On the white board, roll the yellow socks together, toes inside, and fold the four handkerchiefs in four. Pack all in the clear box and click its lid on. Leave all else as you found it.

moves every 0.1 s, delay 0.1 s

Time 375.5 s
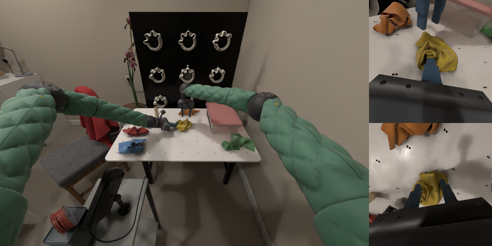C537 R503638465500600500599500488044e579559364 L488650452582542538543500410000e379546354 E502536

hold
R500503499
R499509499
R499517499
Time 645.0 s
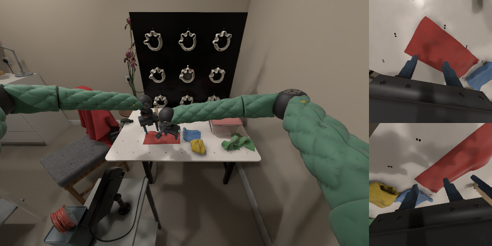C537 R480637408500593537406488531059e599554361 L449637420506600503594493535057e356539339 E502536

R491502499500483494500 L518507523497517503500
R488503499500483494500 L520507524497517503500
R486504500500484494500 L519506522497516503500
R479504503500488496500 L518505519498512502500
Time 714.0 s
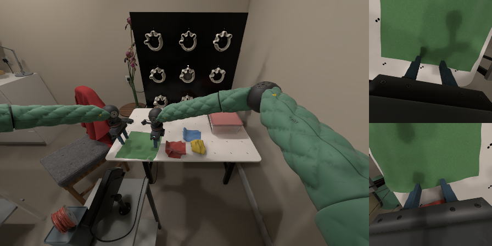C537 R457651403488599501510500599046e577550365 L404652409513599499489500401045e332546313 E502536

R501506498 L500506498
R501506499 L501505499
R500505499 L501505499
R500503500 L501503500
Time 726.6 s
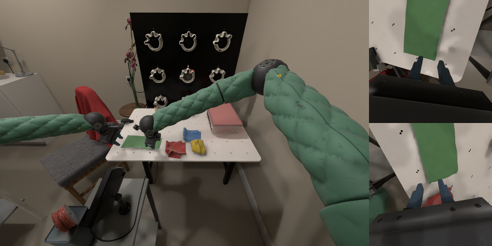C537 R456639393491593535510466594036e574530365 L403640399516593532490534406036e318546289 E502536

hold
R501498499501493497503 L501498502499493499503
R501498499501486494507 L501498505497485499507
R501497498501483492500 L501497509495481499500
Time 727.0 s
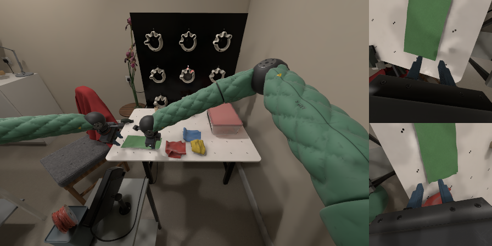C537 R456639393492594535496465594043e573529365 L403640400513594532503531405043e319546290 E502536

R501497498501483492503 L501496513495481499503
R500496498501483492500 L503495517495481499500
R499496499501483493503 L503495519495482499503e517494531
R499495498500483492500 L504495522495481499500
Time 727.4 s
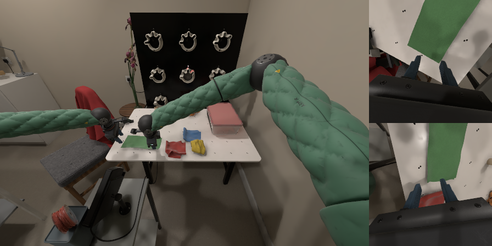C537 R456638393494594534473465590049e570526364 L403639406507596527526525407049e323544299 E502536

R500495498500483492504 L502495523495481499504
R499496498501483492500 L503496521495481499500
R498496499501483493503 L503495520496481499503
R498497498501483492500 L503496518496481499500
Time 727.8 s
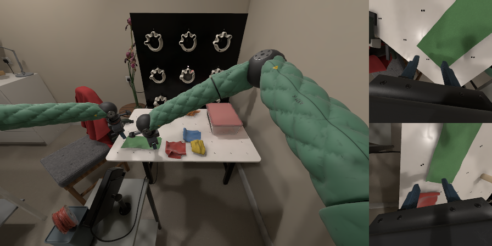C537 R455638393496594534449469580056e567523363 L404638416503598522550518415056e329543309 E502536

R499497499501483492500 L502497516495481499500e518498525
R497498499501483493500e485499499 L504498513495482499500
R496499500501483493500 L506498511495482499500
R493499501501484493500 L509499508496482499500
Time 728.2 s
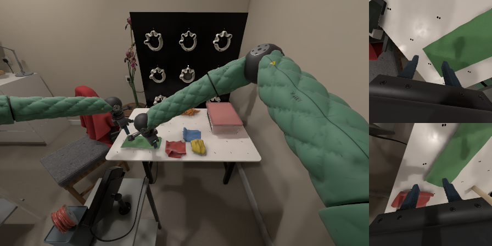C537 R453636393498594534428475565056e562519362 L405637422499599515571511430056e335541316 E502536

R492501501501484492500 L511501508496482499500
R490502503500484492500 L514501508496482499500
R487502503500484493500 L516501506495483499500
R485503504501484493500 L518502505495483499500
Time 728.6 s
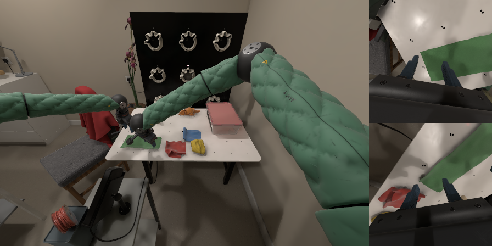C537 R448638394500594535411484544056e556519362 L411639425498600507588505453056e341541323 E502536

R485503504501484493500 L520503503495482499500e521504523
R484503504501484493500 L520503501496482499500e521503522
R482503505501484493500 L522504498496483499500
R477507506501486494500 L525507495496485499500
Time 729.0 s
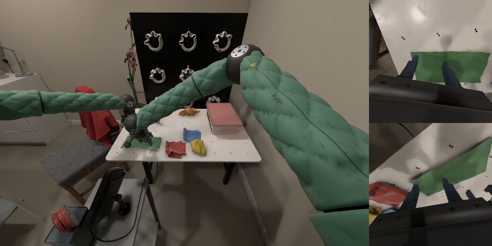C537 R442640396502593536403493525056e547520362 L418641426499600501596502473056e347541330 E502536

R473507508501488495500 L530508493497487499500
R473508508501490496500 L530510492497489500500
R477507506501491496500e477527501 L527509492497490500500
R487503504501494497500 L516505495498493500500
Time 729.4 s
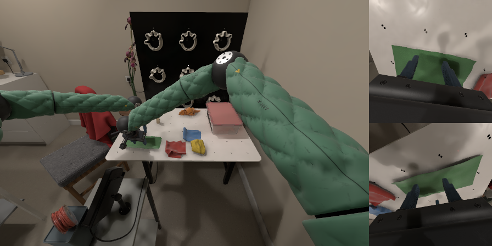C537 R431644400503593537400499510056e537526361 L430645424500600496599500490056e353543336 E502536

hold
hold
hold
hold
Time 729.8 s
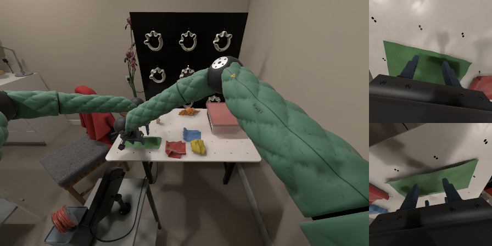C537 R430644400503593537400500507056e536528361 L431646423500600496600500492056e353544336 E502536

hold
R501499500
R501499500 L500498500
hold
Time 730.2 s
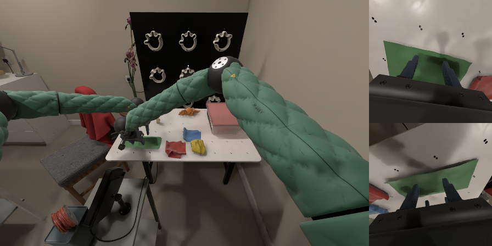C537 R430645400503593537400500507056e536528361 L431646423500600496600500492056e354544336 E502536

hold
hold
R501504499 L501504499
R501510500 L501509499
R501514500 L501514499
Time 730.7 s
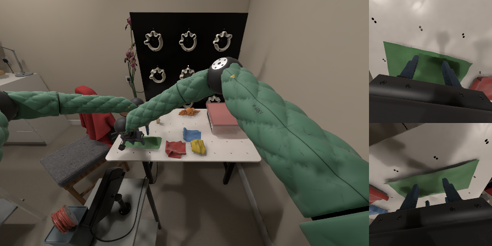C537 R430647400503593537400500507056e535530362 L431648424500600496600500492056e354545337 E502536

R501515500e501530504 L501515499
R501513499e504534505 L501513498
R501510499e504531504 L501509499
R501505499 L501505499
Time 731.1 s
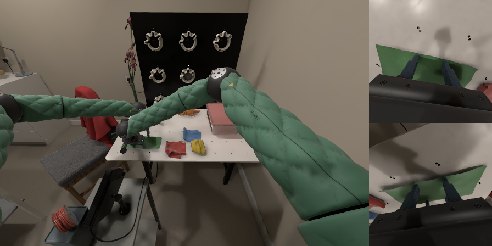C537 R430653401503593537400500507056e537539363 L431655423500600496600500492056e355548337 E502536

R501504498 L501503498
L501504498
hold
R501503499499500500490 L501503499500500499494
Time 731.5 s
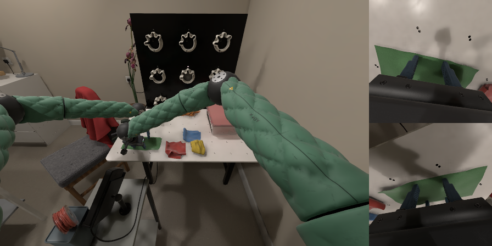C537 R430654401503592538400500507056e537540364 L431655424500600496600500492056e355548339 E502536

R501503499499500500490
R501502499500500500490
R501502499500500500504 L501504499499500500497
hold
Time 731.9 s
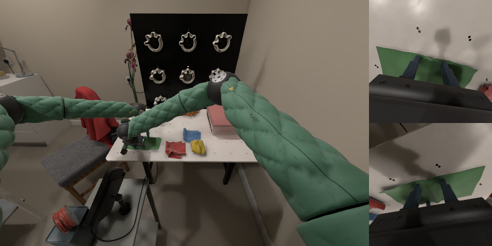C537 R430654401503593538400500507050e537540364 L431655424500600496600500493048e355548339 E502536

L501503498
hold
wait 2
L501504498500500500503
hold
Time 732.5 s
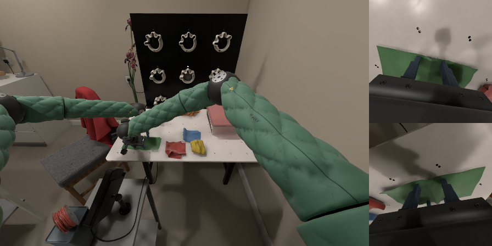C537 R430654401503593538400500507050e537540364 L431655424500600497600500493050e355548339 E502536

hold
L500503498499500499497
hold
hold
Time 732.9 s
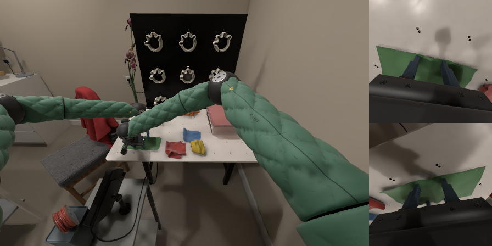C537 R430654401503593538400500507050e537540364 L430655424500600496600500493048e355548338 E502536

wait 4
L501504498500500500503
hold
hold
hold
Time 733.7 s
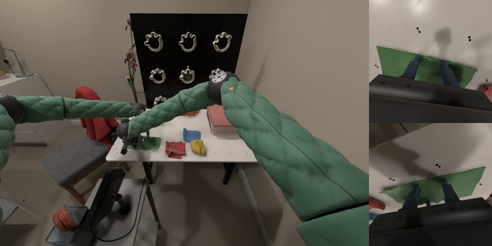C537 R430654401503593538400500507050e537540364 L431655424500600497600500493050e355548338 E502536

L501503498499500500497
hold
hold
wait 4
L500504498500500499503
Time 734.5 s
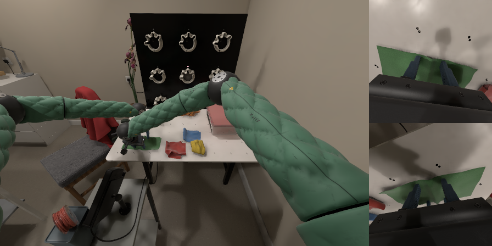C537 R430654401503593538400500507050e537540364 L431655424500600496600500493048e355548338 E502536

hold
hold
L501504498499500500500
L500504498499500500497
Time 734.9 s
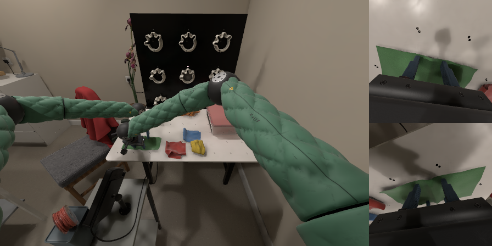C537 R430654401503593538400500507050e537540364 L431655424500600497600500493051e355548338 E502536

hold
hold
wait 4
L501503498499500500503
hold
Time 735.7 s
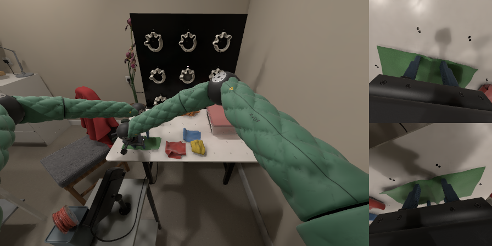C537 R430654401503593538400500507050e537540364 L430655424500600496600500493048e355548338 E502536

hold
hold
L500504498500500499497
hold
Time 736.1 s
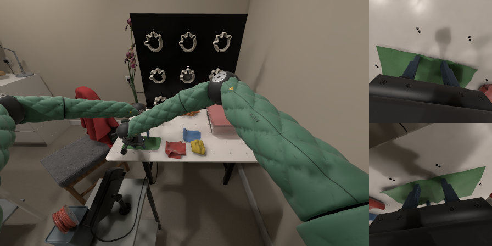C537 R430654401503593538400500507050e537540364 L430655424500600496600500493047e355548338 E502536

hold
hold
hold
R501502500500500500490 L501504498499500500494
R501502500500500500490
